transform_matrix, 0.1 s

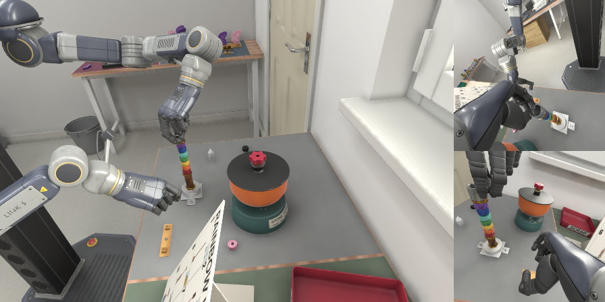R 504 -79 93, 1 37 -93, 100 -1 1, 29, tips 16 17 107, 16 78 108, 6 44 74, -10 40 66, -22 39 60. L 540 39 209, 0 -1 -100, 59 81 -1, 0, tips 9 -46 120, 23 -57 124, 6 -56 123, -10 -43 56, -22 -42 50. Base. Camera 769 -539 585, -15 80 -58, 99 12 -8
right matrix: 0.004 1.000 0.011 0.504 0.928 -0.008 0.373 -0.079 0.373 0.009 -0.928 0.093; gripper: 0.029; thumb: 0.016 0.017 0.107; index: 0.016 0.078 0.108; middle: 0.006 0.044 0.074; ring: -0.010 0.040 0.066; little: -0.022 0.039 0.060
left matrix: -0.805 0.593 -0.005 0.540 0.593 0.805 -0.010 0.039 -0.002 -0.011 -1.000 0.209; gripper: 0.000; thumb: 0.009 -0.046 0.120; index: 0.023 -0.057 0.124; middle: 0.006 -0.056 0.123; ring: -0.010 -0.043 0.056; little: -0.022 -0.042 0.050
base: 0.000 0.000 0.000

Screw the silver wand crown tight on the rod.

right matrix: 0.004 1.000 0.011 0.504 0.928 -0.008 0.372 -0.079 0.372 0.009 -0.928 0.094; thumb: 0.015 0.017 0.107; index: 0.017 0.078 0.108; little: -0.021 0.039 0.060
left matrix: -0.805 0.593 -0.006 0.540 0.593 0.805 -0.009 0.040 -0.001 -0.011 -1.000 0.210; thumb: 0.016 -0.051 0.118; index: 0.022 -0.052 0.122; middle: 0.006 -0.051 0.121; ring: -0.011 -0.042 0.056
base: 0.000 0.000 0.001
